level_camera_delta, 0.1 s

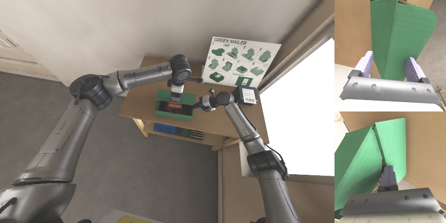R 180 610 346, -70 70 13, 69 71 -12, 0. L 51 472 359, 2 99 13, -19 13 -97, 78. Base. Head 12 63. Camera 691, 0 89 46, 100 0 0

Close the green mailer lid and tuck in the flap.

R499507499500500499501 L498518499501498499499 B500500500 E500500
